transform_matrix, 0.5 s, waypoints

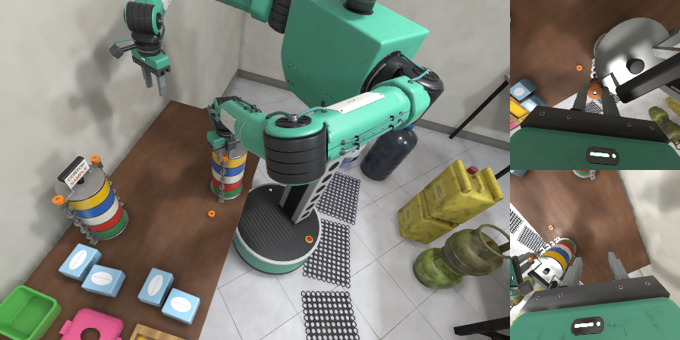R 538 -284 1215, 1 1 -100, 35 -94 0, 50. L 412 -46 1056, 0 0 -100, -100 2 0, 26. Base. Camera 730 461 1747, -43 -46 -78, -83 55 13
right matrix: 0.935 0.354 0.008 0.538 0.354 -0.935 0.007 -0.284 0.010 -0.004 -1.000 1.215; gripper: 0.050
left matrix: -0.018 -1.000 0.001 0.412 -1.000 0.018 -0.001 -0.046 0.000 -0.001 -1.000 1.056; gripper: 0.026
base: 0.000 0.000 0.000

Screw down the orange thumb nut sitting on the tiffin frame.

right matrix: 0.935 0.354 0.008 0.537 0.354 -0.935 0.007 -0.284 0.010 -0.003 -1.000 1.215
left matrix: -0.013 -1.000 0.000 0.411 -1.000 0.013 0.000 -0.048 0.000 0.000 -1.000 1.064; gripper: 0.041
base: -0.001 0.000 0.000
